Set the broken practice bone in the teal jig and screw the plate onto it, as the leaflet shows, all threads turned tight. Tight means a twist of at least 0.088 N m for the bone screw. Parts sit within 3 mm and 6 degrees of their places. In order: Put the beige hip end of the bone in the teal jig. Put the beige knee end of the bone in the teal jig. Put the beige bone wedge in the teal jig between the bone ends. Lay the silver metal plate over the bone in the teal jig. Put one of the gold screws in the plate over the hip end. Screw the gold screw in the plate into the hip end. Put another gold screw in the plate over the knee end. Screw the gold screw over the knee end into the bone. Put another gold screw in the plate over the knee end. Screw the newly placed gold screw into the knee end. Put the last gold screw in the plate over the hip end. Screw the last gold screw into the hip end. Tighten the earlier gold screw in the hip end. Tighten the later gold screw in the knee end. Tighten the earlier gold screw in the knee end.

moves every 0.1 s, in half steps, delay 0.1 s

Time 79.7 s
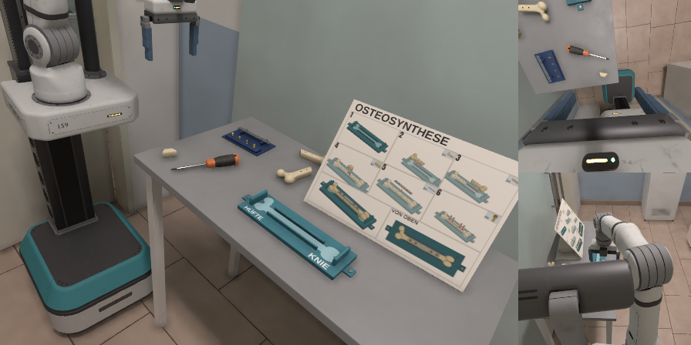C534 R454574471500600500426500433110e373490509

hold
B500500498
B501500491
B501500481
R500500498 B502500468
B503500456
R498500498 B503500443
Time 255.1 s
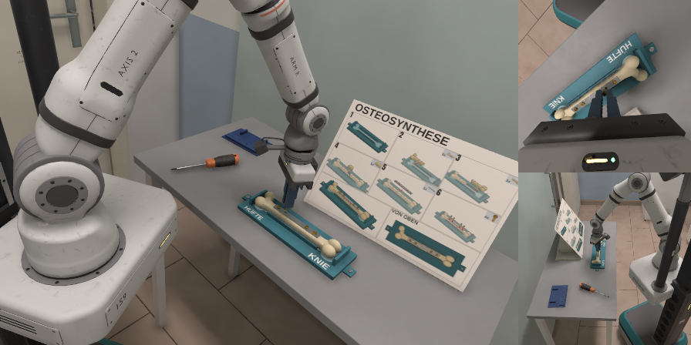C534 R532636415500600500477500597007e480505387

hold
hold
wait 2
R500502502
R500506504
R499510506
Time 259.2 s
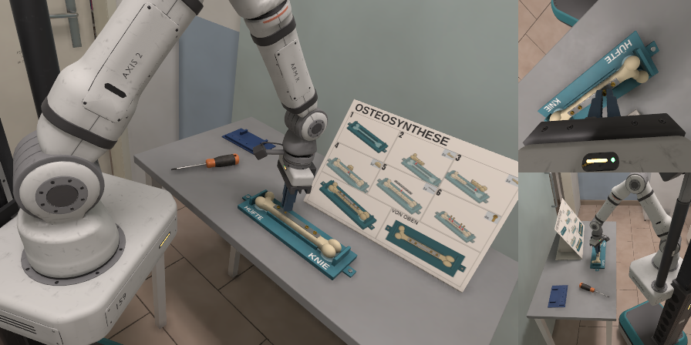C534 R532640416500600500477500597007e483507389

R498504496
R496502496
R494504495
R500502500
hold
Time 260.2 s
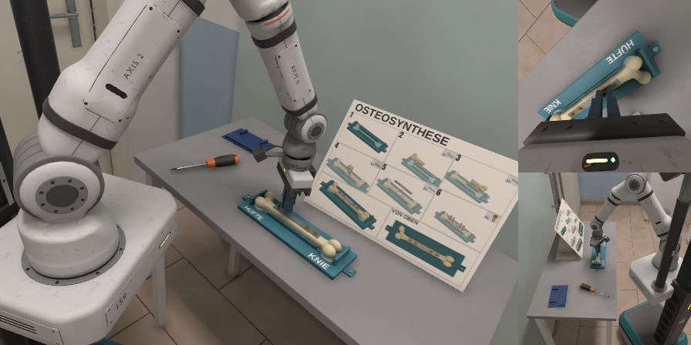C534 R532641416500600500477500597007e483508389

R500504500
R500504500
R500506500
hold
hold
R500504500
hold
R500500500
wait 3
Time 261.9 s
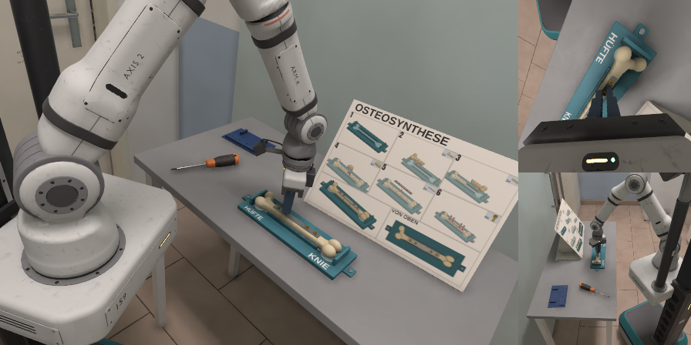C534 R532641416500600500522500598007e483508389

R500500500500622500500
R500500500500622500500
R500500500500622500500
R500500502500622500500
R502500500500622500500
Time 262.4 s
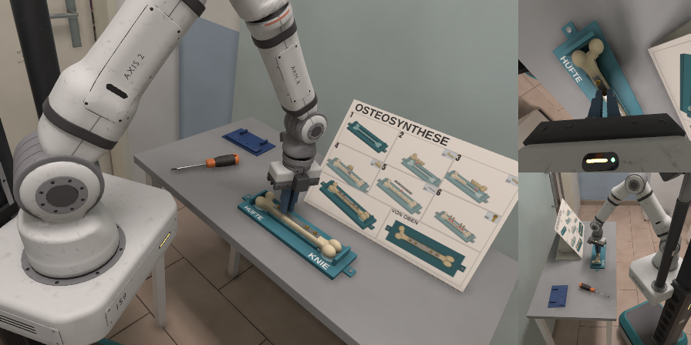C534 R532641416500600500597500525007e483508389

R502500500500622500500
R500500500500624500500
R500500500500624500500
R500500500500622500500
R500500500500622500500
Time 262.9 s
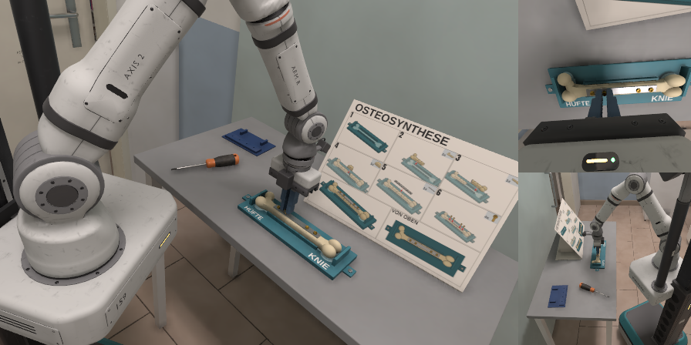C534 R532641416500600500565500424007e484508389

R500500500500622500500
R500500500502622500500
R500500500502622500500
R502500500500622500500
R502500500500622500500
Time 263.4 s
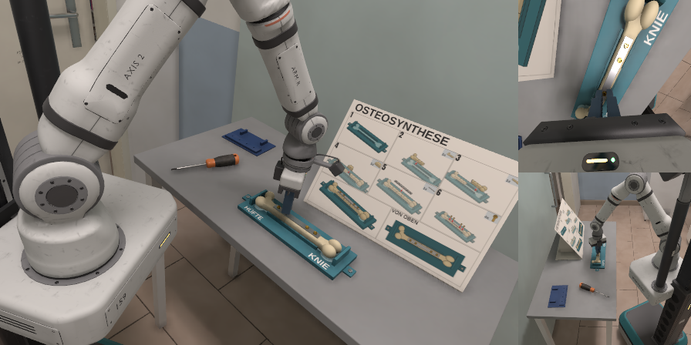C534 R532641416500600500462500408007e484508389

R500500500500622498500
R500500500500622498500
R500500500500622500500
R500500500500622500500
R500500500500622500500
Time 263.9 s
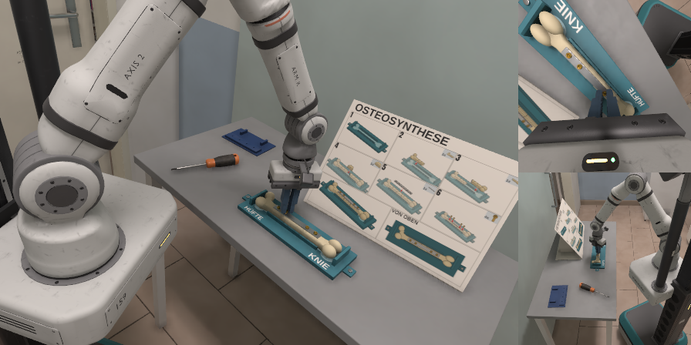C534 R532641416500600500400500504007e484508389

R500500502500622500500
R500500500498616500510
R500500500498574500505
R500500500500530498500
hold
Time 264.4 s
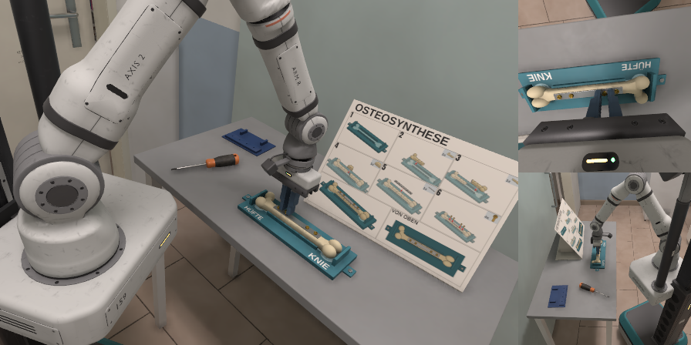C534 R532641416500600500431500573013e484508389

R498500500500500500500
hold
hold
hold
R500498500500450500500
R500496500500400500500
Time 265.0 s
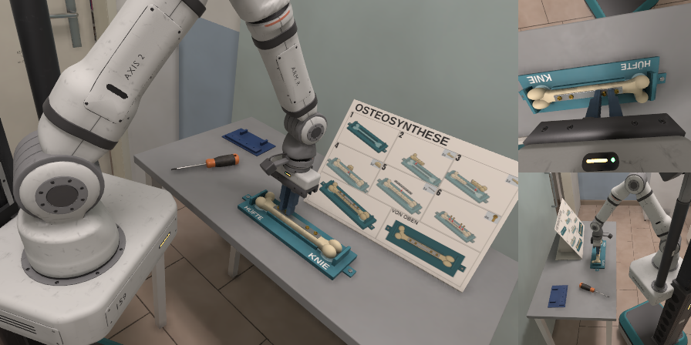C534 R532641416500600500432500573012e484508389

R500496500500378500500
R500498500500378500500
R500500500500378500500
R500500500500378500500
R500500500500378500500
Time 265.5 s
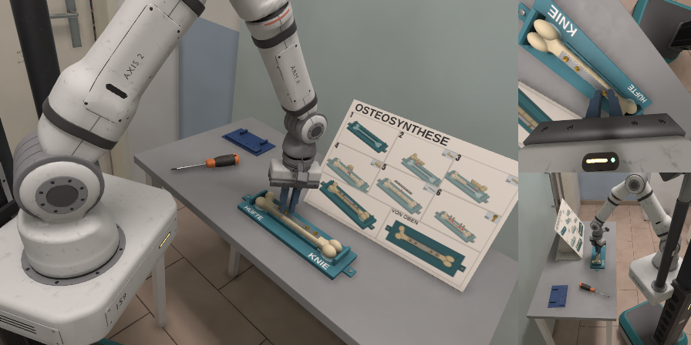C534 R532641416500600500402500481012e483508389

R500498500500378502500
R500500500500378502500
R500500500500378500500
R500500500500378500500
R500500500500376500500
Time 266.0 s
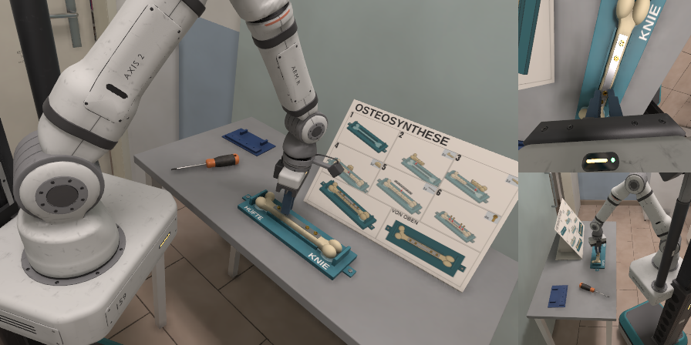C534 R532641416500600500484500401012e483508389

R500500500500376500500
R500500500500378500500
R500498500500378500500
R500500500500378500500
R500500500500378500500
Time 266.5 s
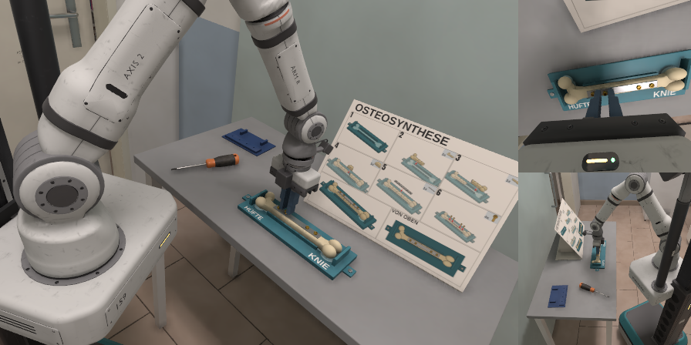C534 R532641416500600500581500442012e483508389

R498500500500378500500
R500500500500378500500
R500500500500378500500
R500500500500378500500
R500500500500378500500
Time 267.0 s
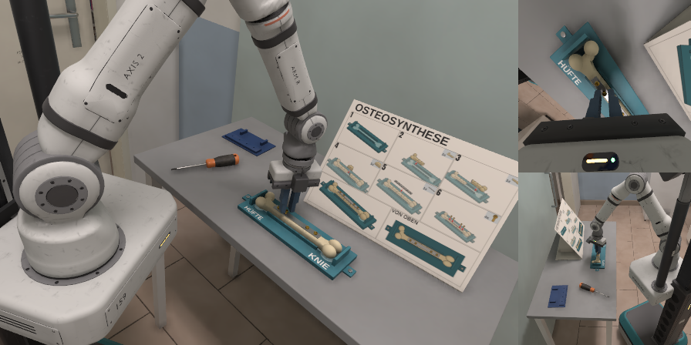C534 R532641416500600500593500536012e484508389

R500500500500378500500
R500502500500376500500
R500502500500376500500
R500502500500386500488
R500502500500428500500
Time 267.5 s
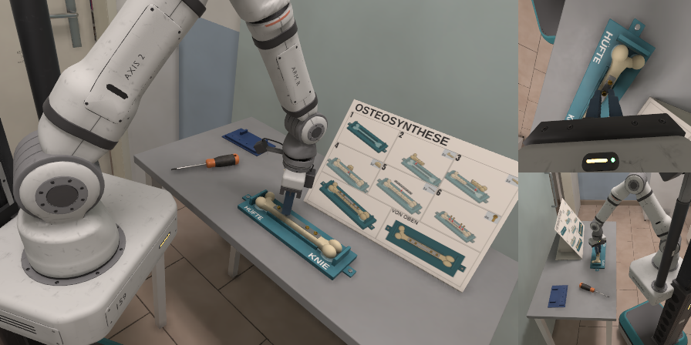C534 R532641416500600500498500600012e484508389

R500502500500472500500
hold
hold
hold
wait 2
R500500500500548500500
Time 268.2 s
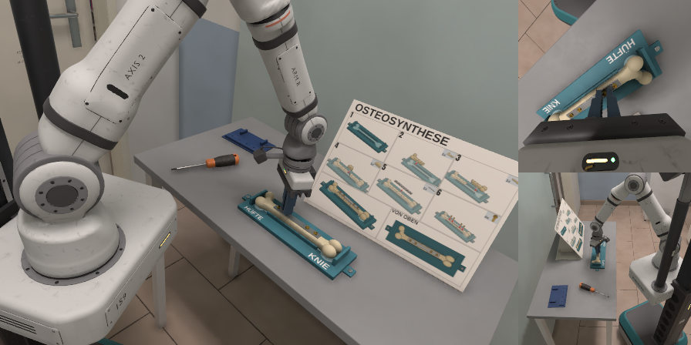C534 R532642416500600500477500597007e484508389

R500500498500598500500
R500500498500620500500
R500500500500622500500
R498500500500622500500
R500500500500622500500
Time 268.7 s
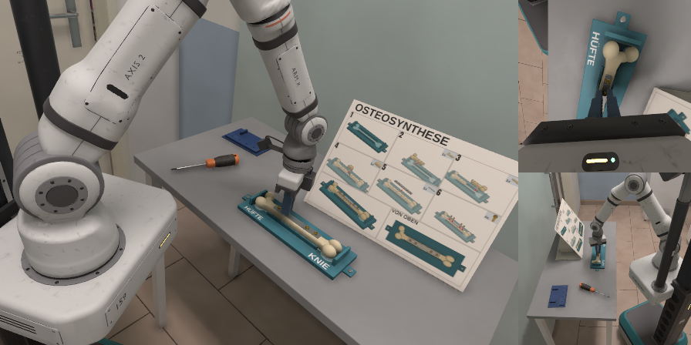C534 R532642416500600500561500579007e484508389

R500500500500622500500
R500500500500624500500
R500500502500624500500
R500500502500622500500
R500500500500622500500
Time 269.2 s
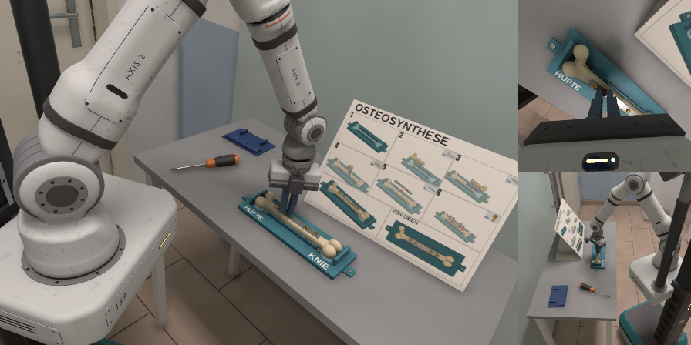C534 R532642416500600500598500481007e484508389

R500500500500622500500
R500500500500622500500
R500500500500622500500
R500500500500622500500
R500500500500622500500
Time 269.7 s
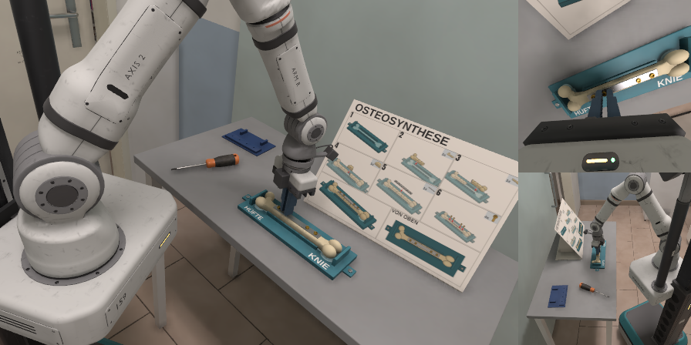C534 R532642416500600500537500407007e484508389

R500500500500624500500
R500500500500624498500
R500500500500622498500
R500500500500622500500
R500500500500622500500
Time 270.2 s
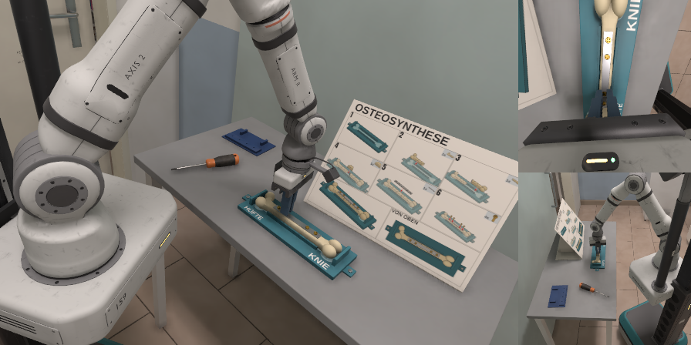C534 R532642416500600500426500433007e484508389

R500500500500622500500
R500500500500622500500
R500500500500622500500
R500500500500622500500
R500500500500614500510
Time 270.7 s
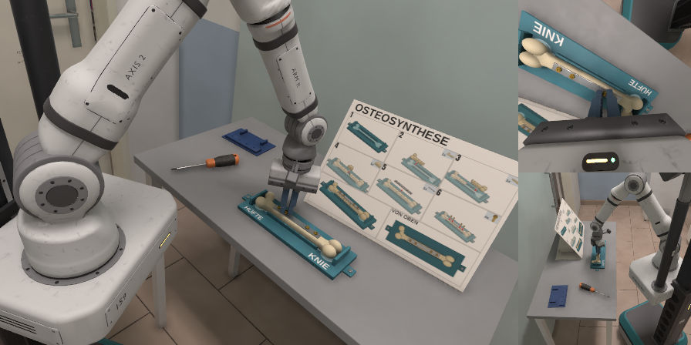C534 R532642416500600500407500536007e484508389

R500500500498574500505
R500500500498530500500
hold
hold
hold
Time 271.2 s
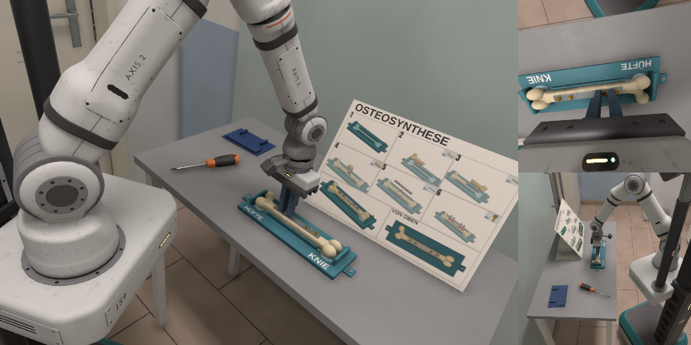C534 R532642416500600500432500573012e484508389

R500498500500450500500
R500496500502400500500
R500496500502378500500
R500496500500378500500
R500498500500378500500
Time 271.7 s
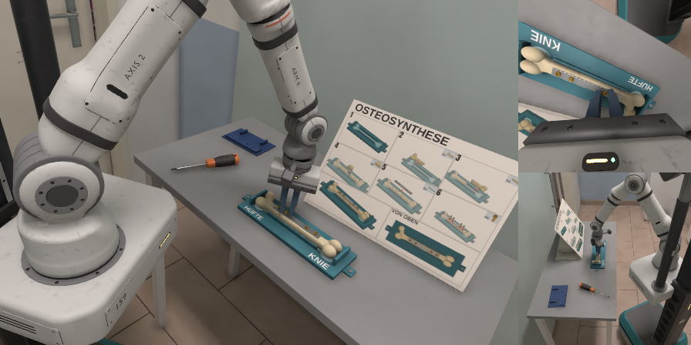C534 R532642416500600500400500503012e484508389

R500498500500378500500
R500500500500378500500
R498500500500378500500
R498500500500378500500
R500500500500378500500
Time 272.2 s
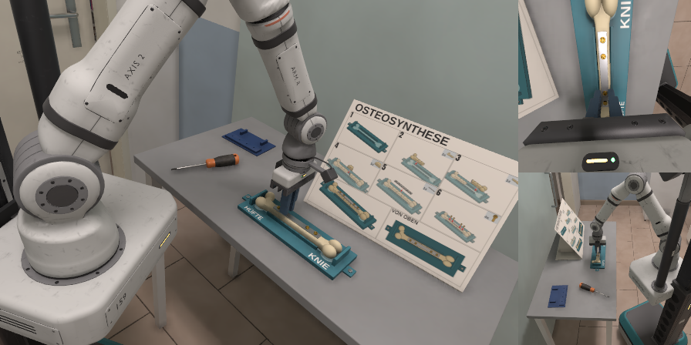C534 R532641416501600500452500412012e484508389

R500500500500376502500
R500500500500376502500
R500498500500378500500
R500498500500378500500
R500500500500378500500
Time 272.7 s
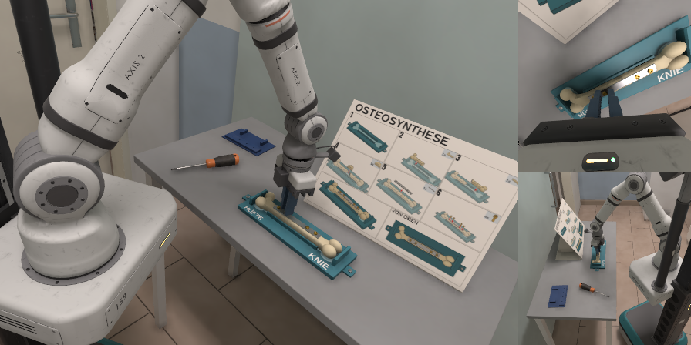C534 R532641416500600500558500418012e484508389

R500500500500378500500
R500500500500378500500
R500500500500378500500
R500500500500378500500
R500500500500378500500
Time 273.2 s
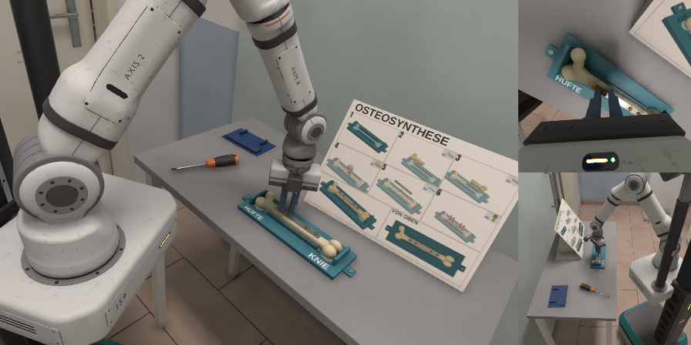C534 R532642416500600500599500515012e484508389

R500500500500378500500
R500500500500378500500
R500500500500376500500
R498500500500376500500
R498502500500378500500
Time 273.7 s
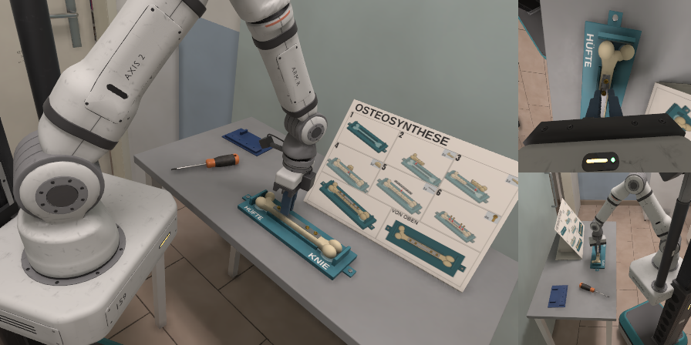C534 R532642416500600500541500591012e484508389

R500502500500386500488
R500502500500426500500
hold
hold
hold
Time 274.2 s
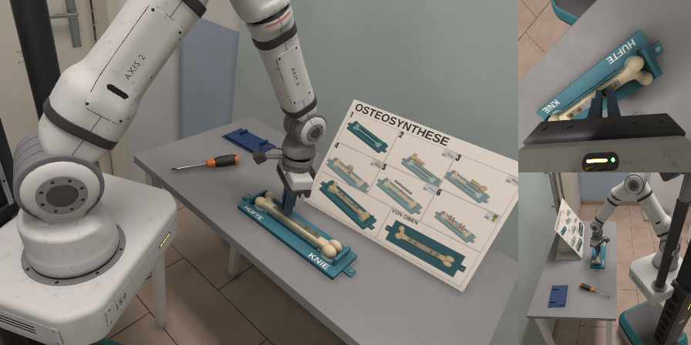C534 R532642416500600500476500597007e484508389

hold
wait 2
R500500500500548500500
R500500500500598500500
R500500500500620500500
R500500500500622500500
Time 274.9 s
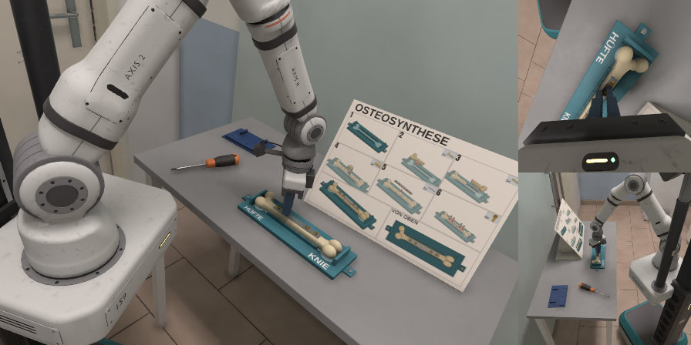C534 R532642416500600500521500598007e484508389

R500500500500622500500
R500500500500622500500
R500500500500622500500
R502500500500624500500
R502500500500624500500
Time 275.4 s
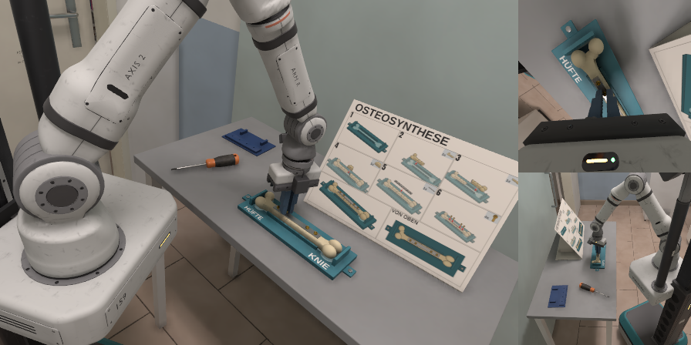C534 R532642416500600500597500525007e484508389

R500500500500622500500
R500500500500622500500
R500500500500622500500
R500500500500622500500
R500500500500622500500
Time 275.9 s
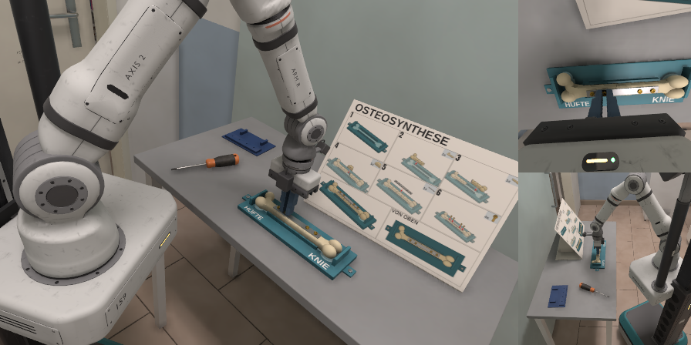C534 R532642416500600500557500418007e484508389

R500500500500622500500
R500500500500624500500
R500500500500624500500
R500500500500622500500
R500500500500622500500
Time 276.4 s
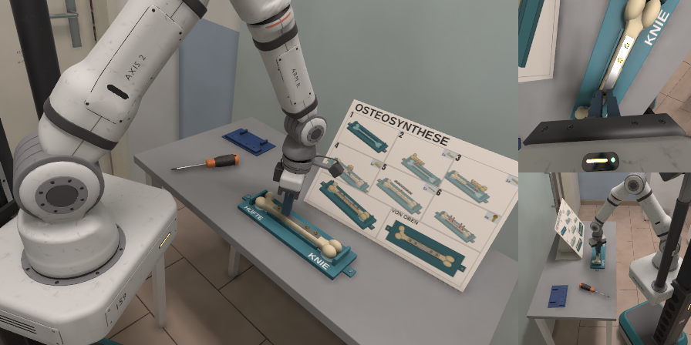C534 R532642416500600500461500408007e484508389

R500500500500622500500
R500500500500622500500
R500500500500622500500
R500500500500622500500
R500500500500622500500
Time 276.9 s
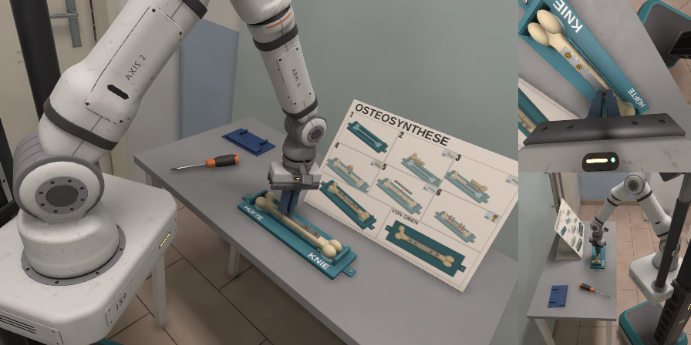C534 R532642416500600500400500493007e484508389

R500500500500622500500
R500500500500614500510
R500500500500574500505
R500500500500530500500
hold
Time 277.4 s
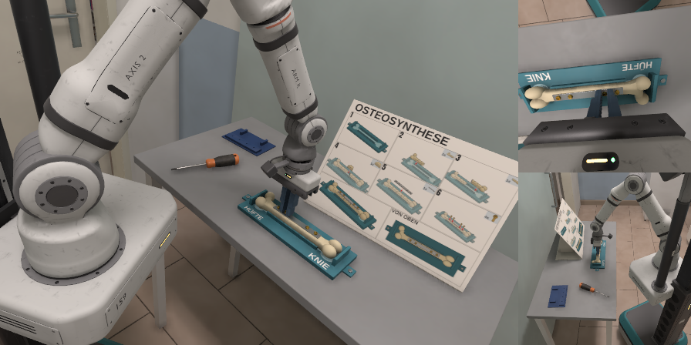C534 R532642416500600500431500572014e484508389

hold
hold
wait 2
R498498500500450500500
R498496500500400500500
R500496500500380500500
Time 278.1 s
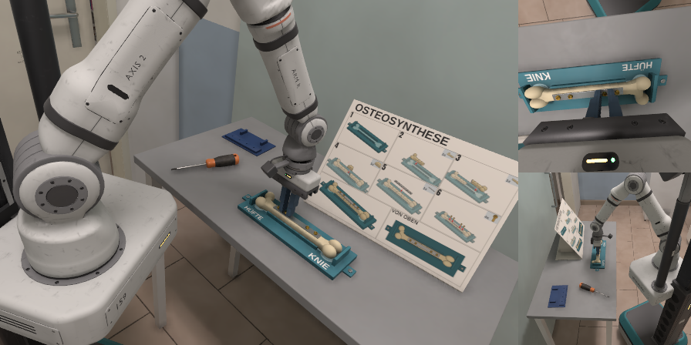C534 R532642416500600500423500563012e484508389

R500498500500378500500
R500500500500378500500
R500500500500378500500
R500498500500378500500
R500498500500378500500
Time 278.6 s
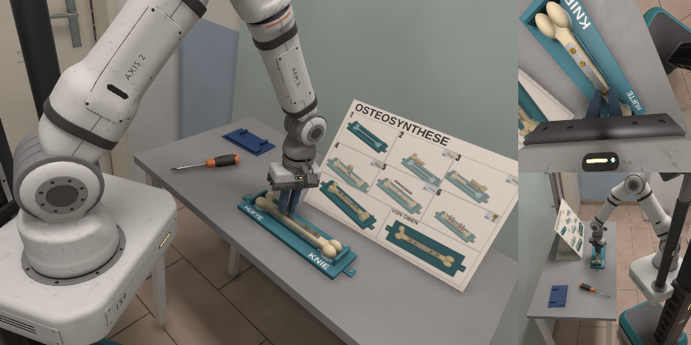C534 R532642416500600500413500450012e484508389

R500500500500378500500
R500500500500378500500
R500500500500376500500
R500500500500376500500
R500500500500378502500
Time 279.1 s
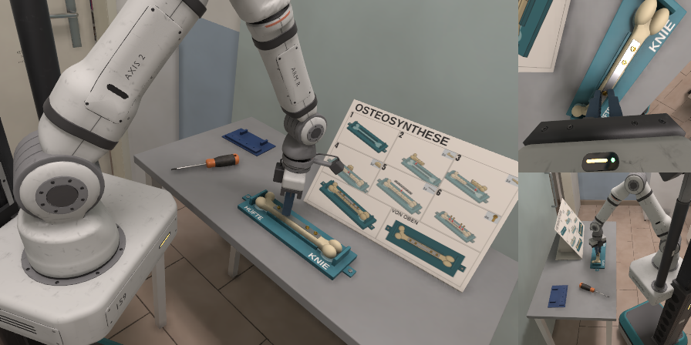C534 R532642416501600500506500400012e484508389

R500500500500378502500
R500500500500378500500
R498500500500378500500
R498498500500378500500
R500498500500378500500
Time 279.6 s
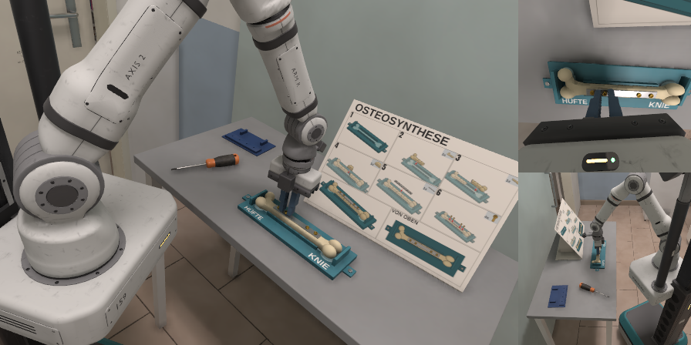C534 R532642416500600500587500451012e484508389

R500500500500378500500
R500500500500378500500
R500500500500378500500
R500500500500378500500
R500500500500376500500
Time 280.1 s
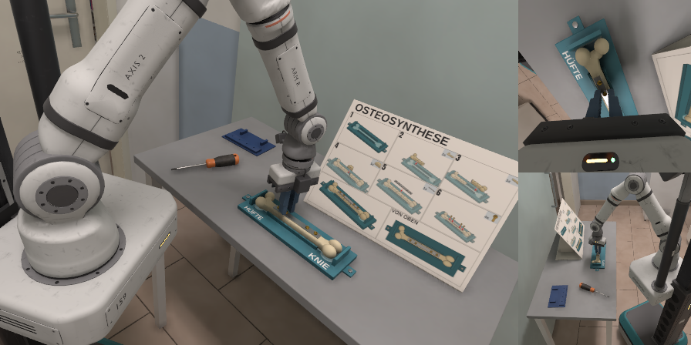C534 R532642416500600500576500564012e484508389

R500502500500376500500
R500502500500378500500
R500502500500386500488
R500502500500426500500
hold
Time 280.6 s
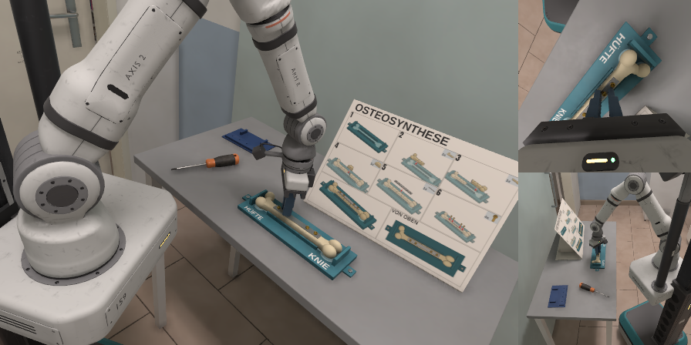C534 R532642416500600500489500599009e484508389

hold
hold
hold
R500502500500550500500
R500502500500598500500
R500502500500620500500
